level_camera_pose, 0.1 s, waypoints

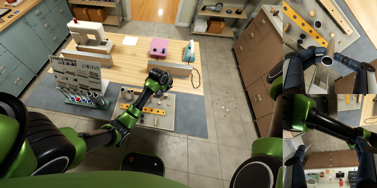R 371 182 66, 0 100 0, 18 0 98, 126, tips 0 -75 146, 12 74 147, -12 74 147. L 142 708 431, -1 100 0, 87 1 49, 16, tips 0 16 128, 12 -17 131, -12 -17 131. Base. Head 10 59. Camera 1769, 0 86 52, 100 0 0
R593546266500600500518500598126t500500500i500500500m500500500 L536677358499600500587501549016t500500500i500500500m500500500 B500500500 E500500

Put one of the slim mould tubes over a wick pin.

L502667356498600498572503569001t500492496i500508496m500508496 E497499
